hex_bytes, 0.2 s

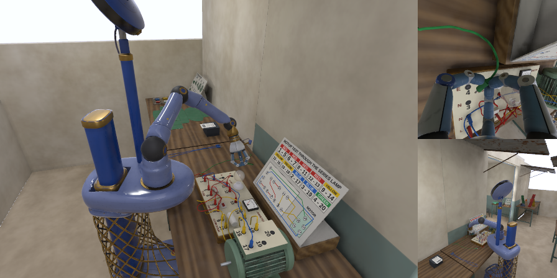R 197 784 1113, 29 87 -40, -18 -36 -92, 7, tips 0 -14 134, 7 7 131, -7 7 131. Base. Camera 909, 0 48 88, 100 -1 0

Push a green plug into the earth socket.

72E84989261DA079E5FFF8007F080E80E80D80F7F3800803800800800
